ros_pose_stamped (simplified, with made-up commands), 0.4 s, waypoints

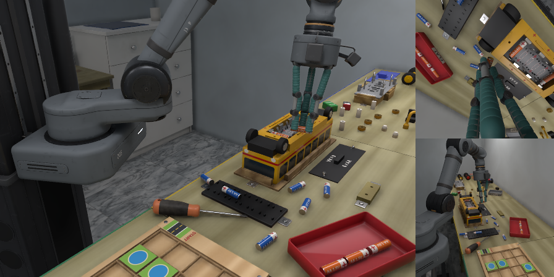R 557 115 154, -7 -19 -98, -79 62 -7, 21. Base. Camera 467 -643 461, -16 89 -42, 98 17 0
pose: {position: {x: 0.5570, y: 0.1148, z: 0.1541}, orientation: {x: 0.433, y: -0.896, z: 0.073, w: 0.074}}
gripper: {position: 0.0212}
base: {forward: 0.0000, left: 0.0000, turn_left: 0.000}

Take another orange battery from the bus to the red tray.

pose: {position: {x: 0.6008, y: -0.0207, z: 0.1244}, orientation: {x: 0.604, y: -0.792, z: 0.073, w: 0.042}}
gripper: {position: 0.0003}
